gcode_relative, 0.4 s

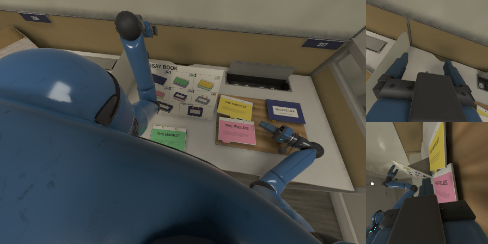R 538 -189 853, 19 96 -20, 10 -22 -97, 0. L 516 514 1118, 70 48 -53, 57 -82 0, 94. Base. Head 32 65. Camera 81 32 1457, 36 22 -91, 53 -85 0

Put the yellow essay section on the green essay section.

T1 G91 G1 X29.7 Y1.1 Z-0.1 A-1.5 B1.5 C1.4 S40.0
